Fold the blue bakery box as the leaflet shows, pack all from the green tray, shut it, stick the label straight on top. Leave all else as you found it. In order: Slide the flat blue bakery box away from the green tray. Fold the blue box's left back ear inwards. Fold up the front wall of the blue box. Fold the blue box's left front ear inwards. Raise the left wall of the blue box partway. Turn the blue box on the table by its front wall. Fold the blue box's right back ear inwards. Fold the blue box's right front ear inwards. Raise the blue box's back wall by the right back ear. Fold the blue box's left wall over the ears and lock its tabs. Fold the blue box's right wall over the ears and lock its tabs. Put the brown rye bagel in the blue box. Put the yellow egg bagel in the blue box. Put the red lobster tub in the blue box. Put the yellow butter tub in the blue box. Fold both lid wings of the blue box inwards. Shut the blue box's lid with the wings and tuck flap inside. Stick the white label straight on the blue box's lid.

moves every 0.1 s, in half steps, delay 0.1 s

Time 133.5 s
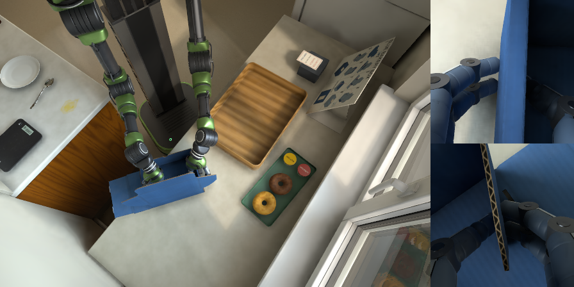C568 R419824318487585448403500523000t500492645i512506646m488507646e381780432 L473825331516581443404499472005t500512644i512490645m488490645e473763452

hold
L500534502490498495500t500494498m500502499
L500536502489498493500t500495498i500502499
L500538502487498493500
L500538502485498492500m500501500
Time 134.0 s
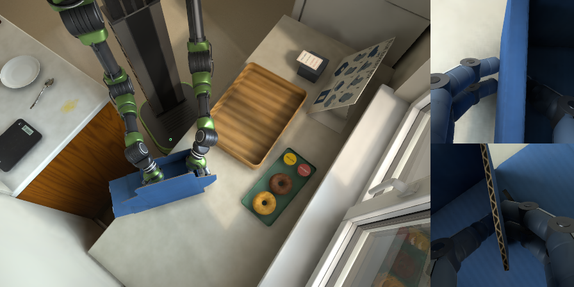C568 R419824318487584448403500523000t500492645i512506646m488507646e381780432 L473825331516581443404499472005t500513644i512490645m488490645e473763452

L500540502t500496499
hold
hold
Li500502500
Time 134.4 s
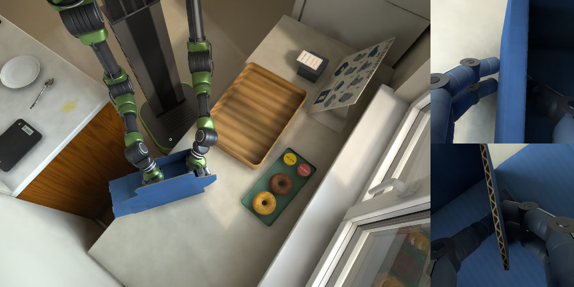C568 R419824318487584448403500523000t500492645i512506646m488507646e381780432 L473825331516580442404499472006t500513644i512490645m488490645e473763452

L498540502
hold
Lt500495498
hold
L498534502489498493500t500494498i500503499m500503499
L498522502
L498510502491498493500
